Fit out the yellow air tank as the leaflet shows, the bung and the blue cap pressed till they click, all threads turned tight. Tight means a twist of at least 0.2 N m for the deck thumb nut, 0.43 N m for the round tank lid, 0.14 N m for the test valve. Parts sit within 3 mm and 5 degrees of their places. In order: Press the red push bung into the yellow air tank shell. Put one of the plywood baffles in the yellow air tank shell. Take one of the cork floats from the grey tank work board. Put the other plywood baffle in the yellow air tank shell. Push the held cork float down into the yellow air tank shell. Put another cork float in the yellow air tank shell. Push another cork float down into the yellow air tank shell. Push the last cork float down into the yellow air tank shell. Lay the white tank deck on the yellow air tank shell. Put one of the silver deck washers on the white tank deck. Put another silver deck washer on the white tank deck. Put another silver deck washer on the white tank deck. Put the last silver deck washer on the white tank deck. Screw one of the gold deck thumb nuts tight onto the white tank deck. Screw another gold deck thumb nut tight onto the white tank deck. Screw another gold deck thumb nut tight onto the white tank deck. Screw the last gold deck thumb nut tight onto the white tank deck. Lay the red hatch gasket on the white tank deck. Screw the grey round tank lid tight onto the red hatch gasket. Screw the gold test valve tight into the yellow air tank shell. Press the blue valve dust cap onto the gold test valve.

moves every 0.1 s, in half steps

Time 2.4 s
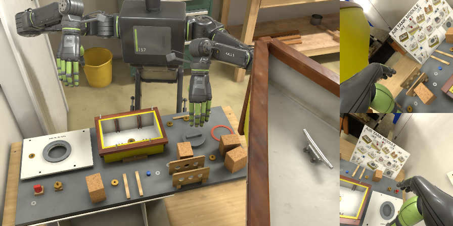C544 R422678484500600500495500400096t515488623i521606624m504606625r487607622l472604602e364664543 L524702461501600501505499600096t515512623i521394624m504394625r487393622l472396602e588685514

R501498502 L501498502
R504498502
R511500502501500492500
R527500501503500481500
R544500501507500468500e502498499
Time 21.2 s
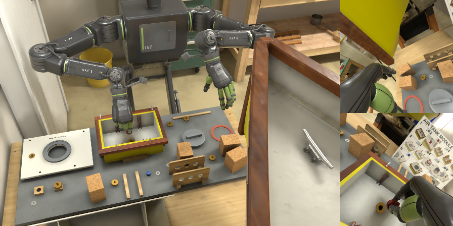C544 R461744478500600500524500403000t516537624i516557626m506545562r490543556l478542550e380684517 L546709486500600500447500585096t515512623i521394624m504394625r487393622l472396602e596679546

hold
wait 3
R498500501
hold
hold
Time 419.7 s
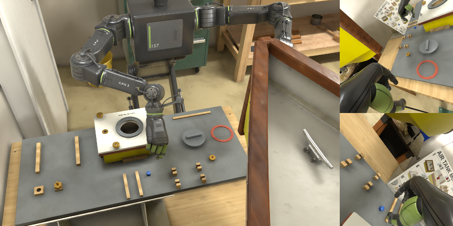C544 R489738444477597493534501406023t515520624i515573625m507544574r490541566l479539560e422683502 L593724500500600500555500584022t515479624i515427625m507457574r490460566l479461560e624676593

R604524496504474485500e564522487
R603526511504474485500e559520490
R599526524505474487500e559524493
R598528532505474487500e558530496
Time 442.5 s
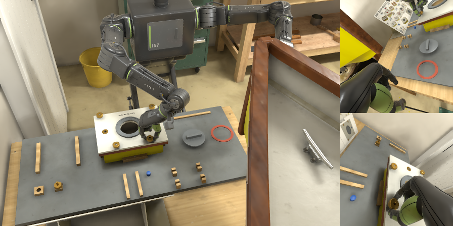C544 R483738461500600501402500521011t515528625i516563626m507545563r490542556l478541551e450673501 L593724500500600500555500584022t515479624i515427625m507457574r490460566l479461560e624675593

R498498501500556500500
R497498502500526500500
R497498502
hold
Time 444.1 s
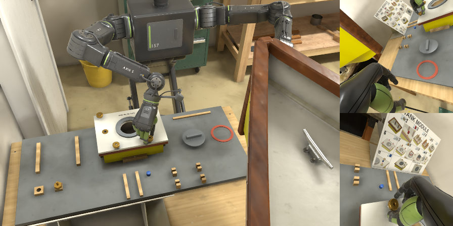C544 R482738461499600500471500404020t515523625i515571626m506544571r490540564l479539556e421663506 L593724500500600500555500584022t515479624i515427625m507457574r490460566l479461560e624675593

R498498501500394497500m500500502r500500502l500500502
R500498500502402499500
R499498498500412500500r500500501l500500502e450504523
R499498498500422497500m500499501
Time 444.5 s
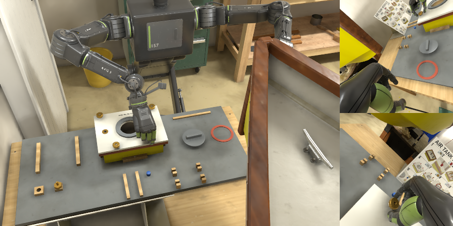C544 R482738461499600500543501410019t515523625i515570626m506544573r490540566l478539559e405664511 L593724500500600500555500584022t515479624i515427625m507457574r490460566l479461560e624675593

R499496498500430497500
R499498498500436497500
R499498498500438500500l501500500e482552495
R500498500500436500500e486576490
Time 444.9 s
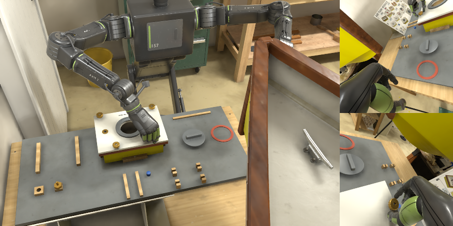C544 R483738460499600500581501442019t515523625i515570626m506543574r490540566l478539560e400671512 L593724500500600500555500584022t515479624i515427625m507457574r490460566l479461560e624675593

R498500501499430498500e498582487
R498500501499424498500e516580481
R500498503500416500500
R500498503500406500500t500504500i500495500
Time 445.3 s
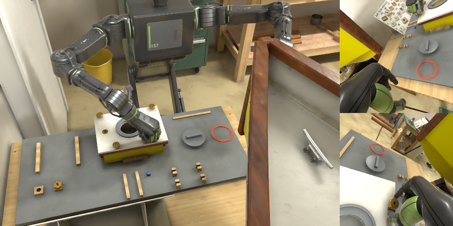C544 R483738460500600500600500495019t515523625i515570626m506543574r490540566l479539559e403686508 L593724500500600500555500584022t515479624i515427625m507457574r490460566l479461560e624675593

R502498503499416498500t500506500i500494500
R502498503500438500500i500493500
R500498503498462501500t500505500i500493500
R498498501498482501500t500502499i500497499
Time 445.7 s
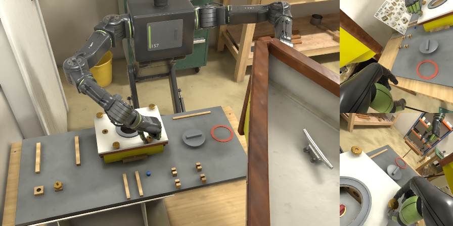C544 R483738460500600500591500542012t515527625i515564626m506543574r490540566l479539559e414690504 L593724500500600500555500584022t515479624i515427625m507457574r490460566l479461560e624675593

R497498502500510500500t500507498i501493498r500500499l500500499
R497498502500540500500t501512497i502489496m500500497r500500497l500500497
R496498501500570500500t501515496i502487496e441486524 Le499500496
R496498501500590500500m500500497r500500497l501500497
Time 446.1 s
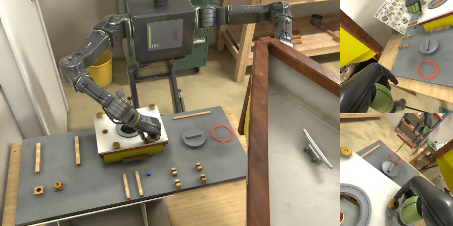C544 R483738460500600500598500517010t514528624i515563625m506543572r490540563l479539557e408689506 L593724500500600500555500584022t515479624i515427625m507457574r490460566l479461560e624675593

R496498501500592500500t503514496i502487496m500500497r500500497e445464529
R496496501499584498500m500500497r500500497l501501498
R497498502499578498500i502486496m500500497r500500497l500500498
R497498502499574498500e486462512
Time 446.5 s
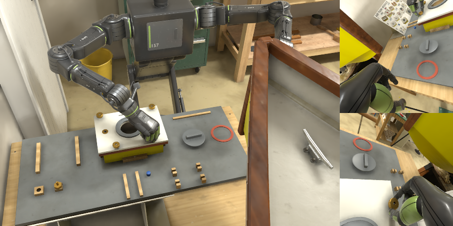C544 R483738460500600500589500455009t514529624i515563626m506544568r490540560l479540554e399681511 L593724500500600500555500584022t515479624i515427625m507457574r490460566l479461560e624675593

R497496502500572500500t503513497m500500497r500501497l500500498e505454504
R497498502500572500500
R498498504500578500500m500500497l500501498
R498498504500584500500m500501498r499501499
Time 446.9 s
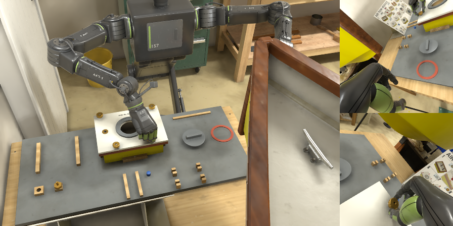C544 R482738460500600501552500415009t515529624i515563626m507544565r491541557l479540552e400674511 L593724500500600500555500584022t515479624i515427625m507457574r490460566l479461560e624675593

R497498502500588500500e552482476
R498498501500596500500
R500498503500606500500m500501499r500501499l500501499
R500498503500610500500e596496467
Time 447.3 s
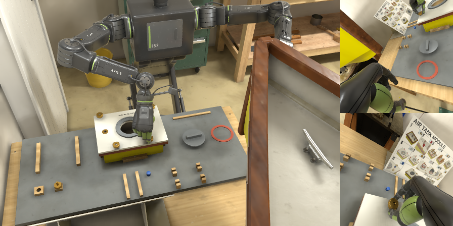C544 R482738461501600500483501401010t515529625i515562626m507545563r490542557l478541551e413672506 L593724500500600500555500584022t515479624i515427625m507457574r490460566l479461560e624675592

R500498503501608502500
R500498503501608502500e597506479
R500500503501608502500e596500487
R500500503501608502500e597486496
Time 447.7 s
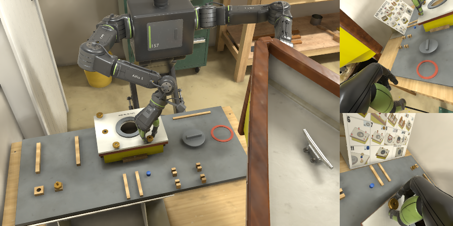C544 R482738461501600500423500436011t514528625i515562626m507545563r490542556l478542551e433672501 L593724500500600500555500584022t515479624i515427625m507457574r490460566l479461560e624675592

R500498503501610502500e593484504
R498498501500610500500e580506503
R500498500500602497500
R498498501500584497500
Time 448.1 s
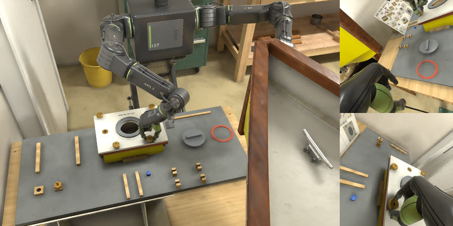C544 R483738461500600500402500519011t513528625i515562626m507545563r490542556l478542551e450673501 L593724500500600500554500584022t515479624i515427625m507457574r490460566l479461560e624675592

R498498501502558499500t505514496i502487496r500501500
R498498501502530499500
hold
hold
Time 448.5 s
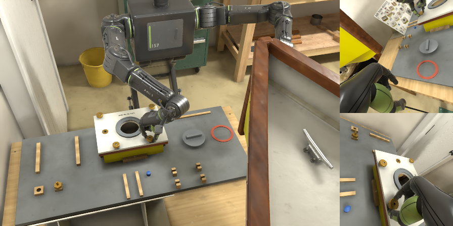C544 R483738461500600500411499545011t514528624i515562626m507545563r490543556l478542551e453677501 L593724500500600500555500584022t515479624i515427625m507457574r490460566l479461560e624675593

R496498501499478498500t504512497i502489497
R497498500499454498500t501505499i500495499e487474502
R496498498500430500500t499499500i500501500
R494498499502408499500t499497500i500502500
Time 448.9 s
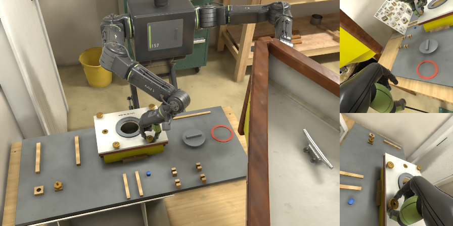C544 R483738461499600499401499516012t515528625i515564626m507545563r490543556l478542551e450672501 L593724501500600500555500584022t515479624i515427625m507457574r490460566l479461560e624675593

R494498499502394499500t499495500i500504500
R496498501500392500500t500494499i500507499m500498503r500498503l500499503e435462509
R497498502500390500500i500505499m500499504r500497504
R498498501502390499500t501500500m500498507r500498507l501498506e419478513
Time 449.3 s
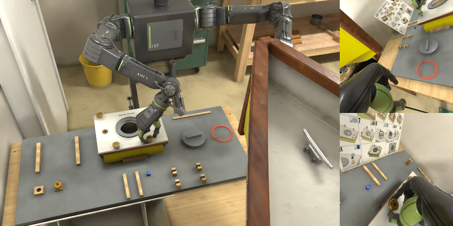C544 R482738461500600500421500439021t515521624i515570625m507544565r490541559l478541553e435664503 L593724500500600500555500584022t515479624i515427625m507457574r490460566l479461560e624675592

R498498501502392499500m500499507l501499503
R497498500500392500500m500500506r500500504e407494521
R497500500499392498500t500501500m500500502l500500502
R500498500500392497500m500500502r500500502l500500503e410510528
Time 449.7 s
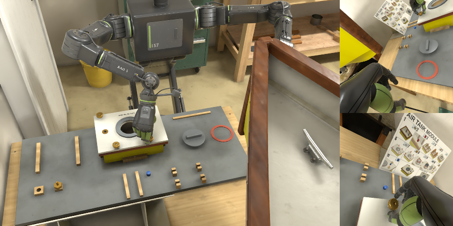C544 R482738460499600500491500400019t515523624i515571625m507543573r490540564l479539556e415663507 L593724500500600500555500584022t515479624i515427625m507457574r490460566l479461560e624675592

R500498500500402497500m500500502l500500502
R498498501499414498500r500500501l500500502e450504523
R497500500500422500500
R499496498502430499500
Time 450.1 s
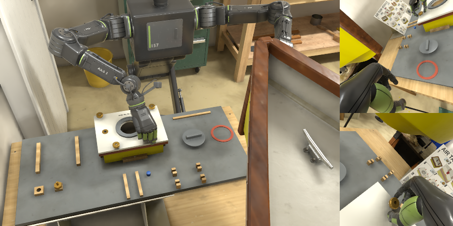C544 R482738461499600500556501417019t515523624i515571625m507543574r490540566l478539559e404664512 L593724500500600500555500584022t515479624i515427625m507457574r490460566l479461560e624675593

R499498498500436497500
R499498498499438498500e481556497
R500498500500434500500e486578490
R498498501500428500500e498582487
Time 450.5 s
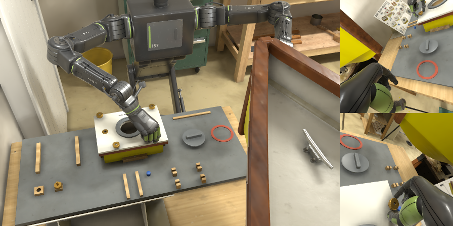C544 R483738460499600500588501452019t515523624i515571625m507543574r490540566l478539560e400675511 L593724500500600500555500584022t515479624i515427625m507457574r490460566l479461560e624675593

R500496500499426498500e515578483
R500500503500416500500
R500500503500406500500t500503500i500498500
R502498503499416498500t500505500i500496500
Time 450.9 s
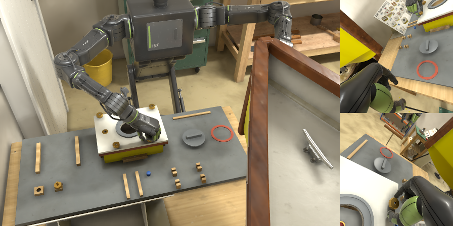C544 R483738460500600500599500513018t515524624i515570625m507543574r490540566l478539560e407688506 L593724500500600500555500584022t515479624i515427625m507457574r490460566l479461560e624675593

R502498503499436498500
R500496503500460500500t500504500i500496500
R498498501498482501500t500499500i500496500
R498498501498512501500i500496500
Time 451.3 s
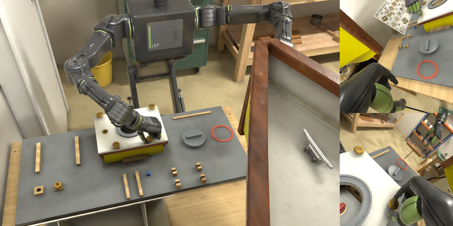C544 R483738460501600500590499544012t515527625i515566625m507543574r490540566l478539560e415690503 L593724500500600500555500584022t515479624i515427625m507457574r490460566l479461560e624675593

R498498501500540500500i500498500
R496498501500568500500t500506499i500497499m499500499l501500499e443486523 Le499500496
R496498501500590500500t501509498i501494498m500500497r500500497l501500497
R496498501500592500500t501509498i501494498e445464529
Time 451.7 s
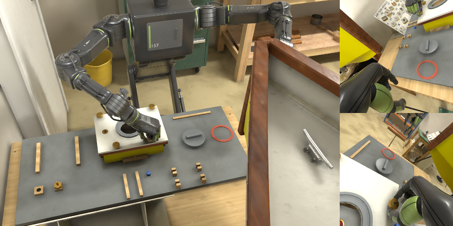C544 R483738460499600500600501499011t515528624i515564625m506543573r490540565l479539558e404687508 L593724500500600500555500584022t515479624i515427625m507457574r490460566l479461560e624675593

R497498502499584498500t501509498i501492498m500500497r500500497l501500497
R497496502499578498500t501509498i501490497m500500497r500500497l500500498
R497496502499574498500t502510498i502489497m500500497r500500497l500500498e486464512
R498498501500572500500t502511497m500500497r500500497l500500498e501460504
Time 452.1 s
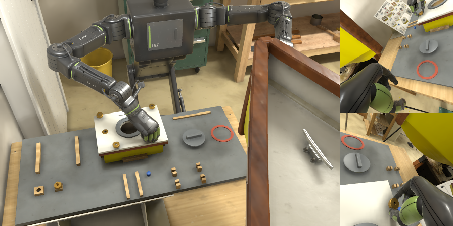C544 R483738460500600500582500443010t514529624i516564625m507543569r490540561l479539555e398679512 L593724500500600500555500584022t515479624i515427625m507457574r490460566l479461560e624675593

R497498502502572499500m500500497r500500497l500501498e515462497
R497498502500578500500m500500497l500501498
R497498502500584500500m500500497r500501498l500501498
R498498501500590500500
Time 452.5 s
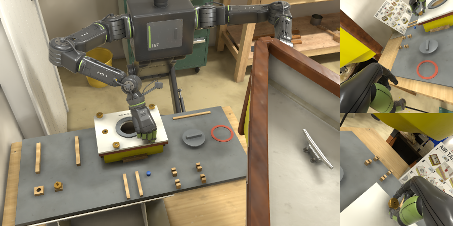C544 R482738460500600500538500408009t515530624i517564625m507543565r491540558l479541552e402673510 L593724500500600500555500584022t515479624i515427625m507457574r490460566l479461560e624675592

R498498501500598500500t503510497i501488496m500501498l500501499e572484470
R498498501500606500500r499501499l500501499
R498498501500608500500
R498498504500608500500t502512497i500491497m500501499r499501499e594502474
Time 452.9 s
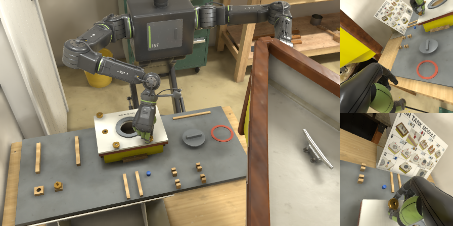C544 R482738460501600500464500407011t515528624i516562624m507544563r490541557l478542551e419672504 L593724500500600500555500584022t515479624i515427625m507457574r490460566l479461560e624675592

R498498504500608500500
R500498503501608502500e596510484
R500498503503610500500e596492494
R498498504502610499500e594478503
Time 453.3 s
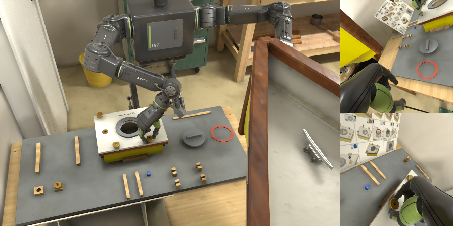C544 R482738461500600500408500462011t515528624i515562624m507545563r490542556l478542551e438672501 L593724500500600500555500584022t515479624i515427625m507457574r490460566l479461560e624675593

R500498503500608500500e581500504
R500496503500602500500
R500498503502586499500
R498498501500560497500
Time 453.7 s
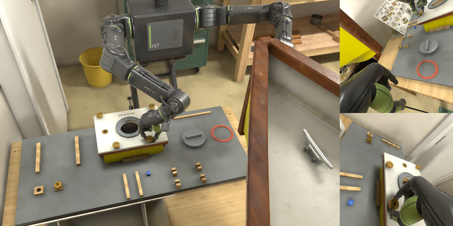C544 R483738461499600500406499533011t514528624i515563624m507545563r490542556l478542551e452675501 L593724500500600500554500584022t515479624i515427625m507457574r490460566l479461560e624675593

R498498501500530497500
hold
R497498502500500500500
hold
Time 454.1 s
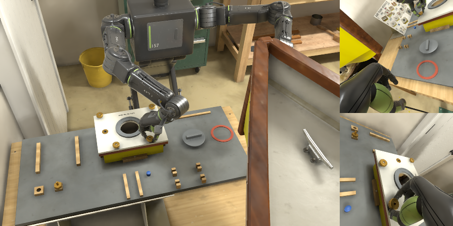C544 R483738461500600500411500545011t514529624i515563624m507545563r490542556l478542551e453677501 L593724500500600500555500584022t515479624i515427625m507457574r490460566l479461560e624675593

R497498502500492500500t503507499i501494499r500501500e504490502
R497496502500472500500t500501500i500499500r500501500
R497496502500448500500t500498500i500502500r500499500
R496498501500422500500t499497500i500503500r500499500
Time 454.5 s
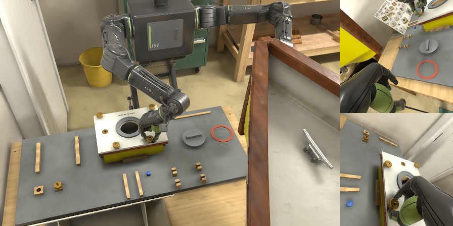C544 R483738461500600500403500526013t515527624i515564625m507545563r490542556l478542551e451673501 L593724500500600500555500584022t515479624i515427625m507457574r490460566l479461560e624675593

R496498501500404500500
R496498501500396500500e441460507
R496498501500392500500t500499500i500501500m500499503r500500502l500499501
R497498500500390500500e423470512
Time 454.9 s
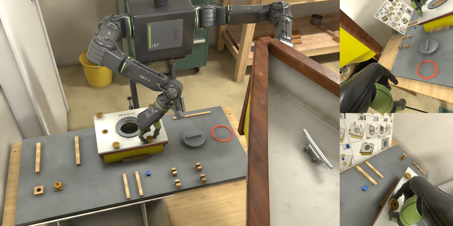C544 R482738461500600500412500452016t515525624i515567625m507545563r490541557l478541551e438666502 L593724500500600500555500584022t515479624i515427625m507457574r490460566l479461560e624675593

R498498501500390500500l500500501
R498498501500392500500t500499500i500501500m500500503r500500502l500500502e410486518
R497498500502392499500i500502500m500500505r500498503l500500503
R497498500502390499500m500500505r500498503l500500503e405506527
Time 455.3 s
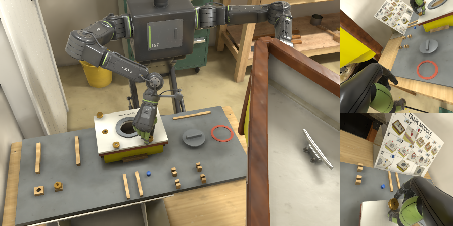C544 R482738461499600500477500403017t514524624i515568625m507544568r490541560l478541554e419663506 L593724500500600500555500584022t515479624i515427625m507457574r490460566l479461560e624675593

R498498501499396498500m500500505r500498503l501498505
R498496501499406498500m500499503r500500502l501498503e432514525
R497498500502414499500m499500502r500500502l501499503e456502521
R499498498502424499500m499500502r500500502
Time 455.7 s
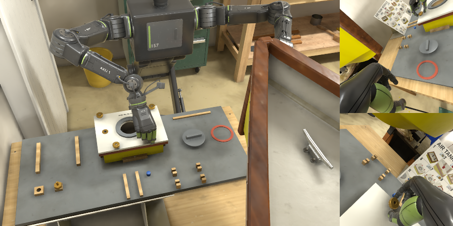C544 R482738461499600501547501412018t514524624i515570625m506543573r490539563l478539558e405664511 L593724500500600500555500584022t515479624i515427625m507457574r490460566l479461560e624675593

R500498497500432497500r500500502
R500498497500436497500m500500501r500501501e478538500
R499498498499438498500r500501501e479564495
R498498501500432500500r500501501e488582489
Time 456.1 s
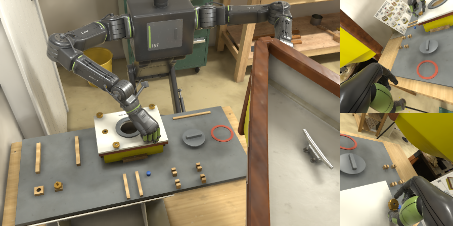C544 R483738460500600500583500445018t514524624i515570625m506543574r490540565l479539559e400672512 L593724500500600500555500584022t515479624i515427625m507457574r490460566l479461560e624675592

R498498501500428500500e506582484
R498498501499424498500e522570482 Le499498498
R500500503499412498500
R502498503499408498500t501505500i500497500
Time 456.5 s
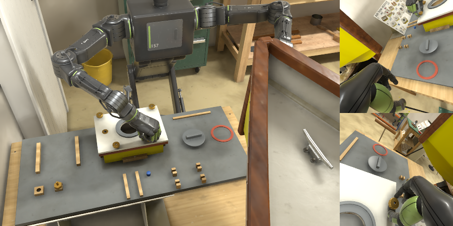C544 R483738460500600500600500500018t514524624i515570625m506543574r490540566l479539559e404687508 L593724500500600500555500584022t515479624i515427625m507457574r490460566l479461560e624675593

R502498503500422500500
R500498503498442501500i500497500
R500498503498466501500t500499500i500497500
R500498503498490501500i500497500
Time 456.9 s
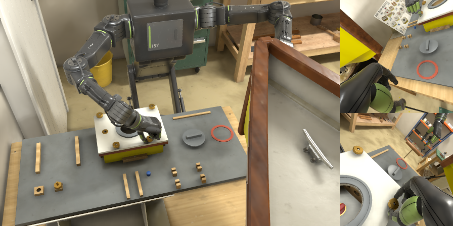C544 R483738460500600500590500543013t515527624i516567625m506543574r490540566l479539559e415690503 L593724500500600500555500584022t515479624i515427625m507457574r490460566l479461560e624675593

R498498501500520500500i500496500
R497498500500548500500i500496500e459490514
R494500499500576500500i500496500
R494498502500592500500t500503499i500498499e434470531
